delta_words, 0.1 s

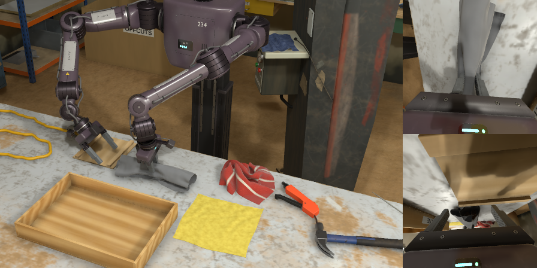R -323 1070 1573, 66 71 -26, 37 0 93, 100. L -138 1059 1483, 12 95 28, -35 30 -89, 23. Base. Camera 1114, 2 53 85, 100 -3 0

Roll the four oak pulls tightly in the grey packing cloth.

R right 0 L right 0 tipaway 0 close 2
